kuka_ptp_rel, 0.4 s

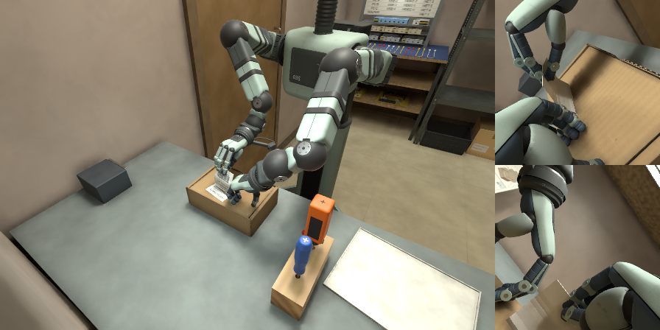R joints 112 -11 43 98 47 64 7, 582 58 941, 66 12 -74, 71 20 67, 0, tips 12 35 104, 17 44 106, 3 43 104, -10 40 101. L joints 108 3 -18 59 -63 -25 -42, 584 145 887, -2 -2 -100, -24 97 -2, 36, tips 13 -15 104, 18 -63 105, 3 -63 105, -11 -64 102. Torso joints 723. Base. Camera 922 507 1391, -55 -57 -61, -71 70 -2

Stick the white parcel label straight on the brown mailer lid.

R: PTP_REL {A1 1.03, A2 0.13, A3 -0.18, A4 0.13, A5 -0.77, A6 -0.87, A7 -0.34}
L: PTP_REL {A1 -0.03, A2 0.01, A3 0.02, A4 -0.05, A5 0.01, A6 -0.02, A7 0.01}
L: GRIP(35.6)
